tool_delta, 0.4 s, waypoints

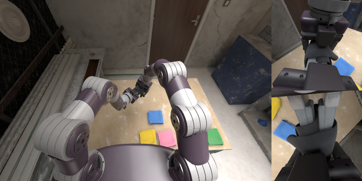R 41 691 545, -20 97 13, -79 -24 56, 74. L 18 658 514, 52 41 75, 70 29 -65, 10. Base. Head 0 52. Camera 1802, 0 79 62, 100 0 0

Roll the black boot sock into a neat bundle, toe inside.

R500500500500500500480 L500500500500500500495
